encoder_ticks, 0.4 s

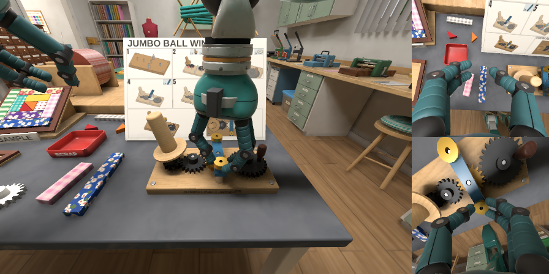R joints 89 37 -80 103 84 -81 -161, 401 -25 74, -1 0 -100, -40 -92 0, 16, tips 0 -17 145, 12 17 147, -12 15 146. L joints 49 66 -26 137 -127 97 -24, 448 246 204, 59 1 -81, 2 -100 1, 31, tips 0 24 145, 12 -24 147, -12 -24 147. Torso joints 476. Base. Head 0 32. Camera 197 1 251, 85 0 -53, 0 -100 0
3062,2467,1134,3223,2999,1122,214,16,0,-17,145,12,17,147,-12,15,146,2601,2800,1756,3604,606,3150,1775,31,0,24,145,12,-24,147,-12,-24,147,476,0,0,2048,2049,2414

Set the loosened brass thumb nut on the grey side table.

3072,2474,1141,3233,3004,1114,203,1,0,-8,142,12,9,144,-12,9,144,2601,2800,1756,3604,606,3149,1774,31,0,25,146,12,-24,147,-12,-24,147,476,0,0,2048,2049,2414
